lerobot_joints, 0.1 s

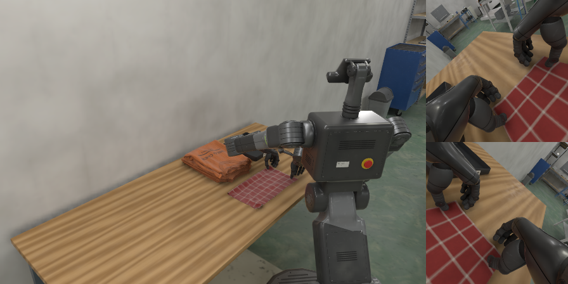R joints 29 3 -68 96 -10 -102 95, 388 39 22, 6 10 -99, 87 -49 0, 34, tips 15 23 124, 21 71 125, 4 72 125, -12 72 122, -28 74 109. L joints 55 36 -74 74 95 -50 -43, 495 133 20, -10 -4 -99, -38 92 0, 33, tips 15 -23 124, 21 -71 125, 4 -72 125, -12 -72 122, -28 -74 109. Torso joints 364. Base. Camera -1167 676 992, 90 -10 -43, -11 -99 2
{"right_j1.pos": 29.0, "right_j2.pos": 3.2, "right_j3.pos": -67.6, "right_j4.pos": 96.3, "right_j5.pos": -10.0, "right_j6.pos": -102.3, "right_j7.pos": 94.6, "right_grip.pos": 35, "right_thumb_x.pos": 15.1, "right_thumb_y.pos": 22.7, "right_thumb_z.pos": 124.1, "right_index_x.pos": 21.0, "right_index_y.pos": 71.2, "right_index_z.pos": 125.3, "right_middle_x.pos": 4.1, "right_middle_y.pos": 71.6, "right_middle_z.pos": 125.0, "right_ring_x.pos": -12.4, "right_ring_y.pos": 71.7, "right_ring_z.pos": 121.8, "right_little_x.pos": -27.7, "right_little_y.pos": 73.9, "right_little_z.pos": 109.1, "left_j1.pos": 55.2, "left_j2.pos": 36.2, "left_j3.pos": -74.2, "left_j4.pos": 73.5, "left_j5.pos": 94.6, "left_j6.pos": -49.9, "left_j7.pos": -43.0, "left_grip.pos": 35, "left_thumb_x.pos": 15.1, "left_thumb_y.pos": -22.7, "left_thumb_z.pos": 124.2, "left_index_x.pos": 20.8, "left_index_y.pos": -70.8, "left_index_z.pos": 125.0, "left_middle_x.pos": 3.8, "left_middle_y.pos": -71.5, "left_middle_z.pos": 125.2, "left_ring_x.pos": -12.4, "left_ring_y.pos": -71.5, "left_ring_z.pos": 121.8, "left_little_x.pos": -27.7, "left_little_y.pos": -74.2, "left_little_z.pos": 108.8, "t1.pos": 363.9, "forward.pos": 0.0, "left.pos": 0.0, "turn_left.pos": 0.0}

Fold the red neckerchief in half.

{"right_j1.pos": 29.0, "right_j2.pos": 3.2, "right_j3.pos": -67.6, "right_j4.pos": 95.9, "right_j5.pos": -10.0, "right_j6.pos": -101.9, "right_j7.pos": 94.7, "right_grip.pos": 35, "right_thumb_x.pos": 15.2, "right_thumb_y.pos": 22.4, "right_thumb_z.pos": 124.2, "right_index_x.pos": 21.1, "right_index_y.pos": 71.6, "right_index_z.pos": 125.3, "right_middle_x.pos": 4.1, "right_middle_y.pos": 72.4, "right_middle_z.pos": 125.1, "right_ring_x.pos": -12.5, "right_ring_y.pos": 71.6, "right_ring_z.pos": 121.8, "right_little_x.pos": -27.6, "right_little_y.pos": 73.9, "right_little_z.pos": 109.1, "left_j1.pos": 55.0, "left_j2.pos": 36.0, "left_j3.pos": -74.1, "left_j4.pos": 73.2, "left_j5.pos": 94.6, "left_j6.pos": -49.8, "left_j7.pos": -43.3, "left_grip.pos": 35, "left_thumb_x.pos": 15.3, "left_thumb_y.pos": -22.4, "left_thumb_z.pos": 124.3, "left_index_x.pos": 20.8, "left_index_y.pos": -71.0, "left_index_z.pos": 125.0, "left_middle_x.pos": 3.8, "left_middle_y.pos": -70.8, "left_middle_z.pos": 124.8, "left_ring_x.pos": -12.5, "left_ring_y.pos": -71.5, "left_ring_z.pos": 121.9, "left_little_x.pos": -27.7, "left_little_y.pos": -74.0, "left_little_z.pos": 108.8, "t1.pos": 363.9, "forward.pos": 0.0, "left.pos": 0.0, "turn_left.pos": 0.0}
